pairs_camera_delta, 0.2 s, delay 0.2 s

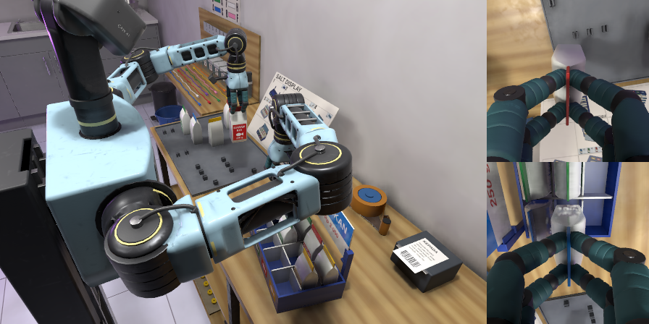R 107 52 903, 0 82 57, -97 14 -19, 0, tips 18 -5 130, 19 7 130, -19 7 130, -19 -5 131. L -20 -181 1107, 1 82 57, -25 -55 79, 0, tips 19 6 130, 19 -6 131, -19 -6 130, -19 6 130. Base. Camera 768, -1 -82 -57

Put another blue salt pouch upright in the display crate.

R: position x=-1 y=+7 z=+4 rotation rx=+0.1 ry=+0.1 rz=-0.1 thumb thumb_x=+0 thumb_y=+21 thumb_z=-13 index index_x=+0 index_y=-33 index_z=-25 middle middle_x=+0 middle_y=-33 middle_z=-25 ring ring_x=+0 ring_y=+34 ring_z=-26 | L: position x=-1 y=-1 z=-1 thumb thumb_x=+0 thumb_y=-25 thumb_z=-15 index index_x=+0 index_y=+38 index_z=-30 middle middle_x=+0 middle_y=+32 middle_z=-23 ring ring_x=+0 ring_y=-32 ring_z=-22 | base forward=+0 left=+0 turn_left=+0.0
